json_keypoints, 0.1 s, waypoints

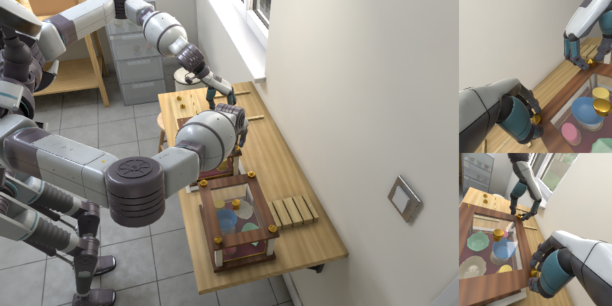R 750 -116 172, 1 -1 -100, 61 79 0, 22, tips 20 36 153, 33 78 154, 8 79 154. L 747 116 172, -1 -1 -100, -96 28 1, 25, tips 22 -35 154, 34 -80 155, 9 -80 155. Base. Camera 473 -1040 1067, 19 69 -70, 97 -25 1
{"right": {"points": [748.6, -114.6, 291.9, 737.1, -132.4, 171.9, 762.8, -98.9, 171.9], "thumb": [20.2, 35.7, 152.7], "index": [33.5, 77.9, 154.0], "middle": [8.3, 78.7, 154.2]}, "left": {"points": [748.2, 117.3, 292.1, 725.1, 122.1, 172.3, 768.0, 109.6, 171.9], "thumb": [21.5, -35.0, 153.6], "index": [33.8, -80.0, 154.5], "middle": [9.1, -80.1, 154.6]}, "base": [0.0, 0.0, 0.000]}

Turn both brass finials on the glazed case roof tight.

{"right": {"points": [749.6, -116.4, 290.4, 747.6, -137.6, 170.5, 752.6, -96.1, 170.4], "thumb": [21.3, 37.7, 152.7], "index": [33.5, 78.2, 154.0], "middle": [8.2, 79.9, 154.2]}, "left": {"points": [747.8, 114.9, 291.3, 726.3, 108.4, 171.3, 768.9, 120.6, 171.2], "thumb": [21.4, -35.1, 153.6]}, "base": [-0.3, 0.0, 0.000]}
